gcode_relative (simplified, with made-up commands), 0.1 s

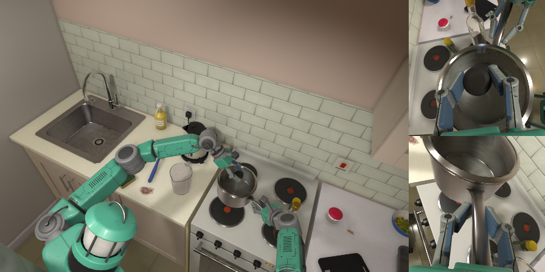R 671 -164 279, 33 74 -59, 94 -31 13, 21. L 691 -40 342, 26 -69 -68, -94 -35 0, 37. Base. Camera 58 -373 1265, 53 46 -71, 69 -72 5

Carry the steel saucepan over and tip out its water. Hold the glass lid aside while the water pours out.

T1 G91 G1 X-1.4 Y5.6 Z-20.2 A-0.2 B0.0 C-2.3 S0.0
T2 G91 G1 X4.4 Y3.4 Z-19.7 A-0.2 B0.0 C-0.7 S0.6
